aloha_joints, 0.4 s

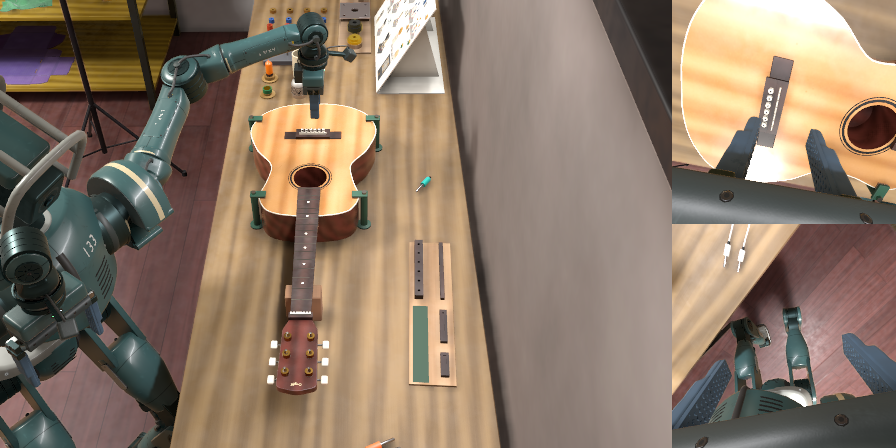R joints 155 34 -111 99 -36 101 -119, 324 -139 1152, 0 0 -100, 0 -100 0, 110. L joints 58 122 -57 64 -79 102 -15, 93 744 992, -2 1 -100, 59 -81 -2, 46. Torso joints 271. Base. Camera 1122 -474 2132, -45 56 -69, 79 61 -2
[1.014, 2.126, -0.986, 1.125, -1.375, 1.779, -0.267, 0.42, 2.700, 0.593, -1.933, 1.729, -0.632, 1.771, -2.084, 1.00, 0.271, 0.000, 0.000, 0.000]

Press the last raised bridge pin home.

[0.947, 2.204, -0.966, 1.208, -1.282, 1.767, -0.229, 0.55, 2.699, 0.594, -1.933, 1.732, -0.632, 1.768, -2.083, 1.00, 0.272, 0.000, 0.000, 0.000]
